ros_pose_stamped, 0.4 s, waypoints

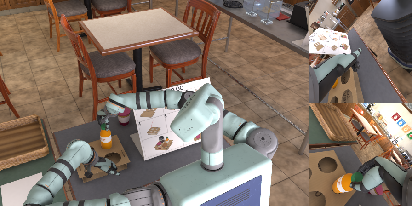R 630 156 942, 0 1 -100, 97 25 0, 24, tips 16 17 105, 18 54 106, 4 54 105. L 407 245 882, -1 10 -99, -14 98 10, 0, tips 54 -81 67, 19 -56 81, 4 -58 86. Base. Camera -393 454 1853, 70 -38 -60, -47 -88 1
right_pose: {position: {x: 0.6301, y: 0.1557, z: 0.9423}, orientation: {x: -0.611, y: -0.792, z: -0.001, w: 0.003}}
right_gripper: {position: 0.0243}
right_thumb: {thumb_x: 0.0155, thumb_y: 0.0171, thumb_z: 0.1045}
right_index: {index_x: 0.0176, index_y: 0.0543, index_z: 0.1056}
right_middle: {middle_x: 0.0035, middle_y: 0.0536, middle_z: 0.1051}
left_pose: {position: {x: 0.4066, y: 0.2451, z: 0.8825}, orientation: {x: 0.070, y: -0.996, z: -0.052, w: 0.002}}
left_gripper: {position: 0.0000}
left_thumb: {thumb_x: 0.0540, thumb_y: -0.0806, thumb_z: 0.0666}
left_index: {index_x: 0.0187, index_y: -0.0558, index_z: 0.0813}
left_middle: {middle_x: 0.0037, middle_y: -0.0576, middle_z: 0.0860}
base: {forward: 0.0000, left: 0.0000, turn_left: 0.000}

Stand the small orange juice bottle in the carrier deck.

right_pose: {position: {x: 0.6310, y: 0.1550, z: 0.9213}, orientation: {x: -0.607, y: -0.795, z: 0.000, w: 0.003}}
right_gripper: {position: 0.0095}
right_thumb: {thumb_x: 0.0164, thumb_y: 0.0414, thumb_z: 0.0974}
right_index: {index_x: 0.0170, index_y: 0.0383, index_z: 0.0996}
right_middle: {middle_x: 0.0041, middle_y: 0.0472, middle_z: 0.1026}
left_pose: {position: {x: 0.4065, y: 0.2452, z: 0.8825}, orientation: {x: 0.070, y: -0.996, z: -0.052, w: 0.001}}
left_thumb: {thumb_x: 0.0541, thumb_y: -0.0806, thumb_z: 0.0665}
left_index: {index_x: 0.0186, index_y: -0.0554, index_z: 0.0813}
left_middle: {middle_x: 0.0035, middle_y: -0.0580, middle_z: 0.0865}
